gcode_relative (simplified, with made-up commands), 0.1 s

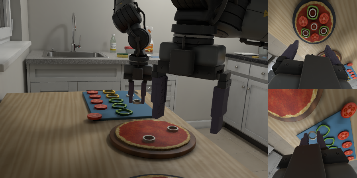R 269 -198 930, 0 0 -100, 94 -35 0, 31. L 333 279 1034, 0 0 -100, 64 -77 0, 94. Base. Camera 543 667 1180, -28 -93 -23, -96 28 4

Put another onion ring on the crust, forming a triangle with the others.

T1 G91 G1 X6.3 Y23.6 Z-0.2 A0.0 B0.0 C0.2 S28.8
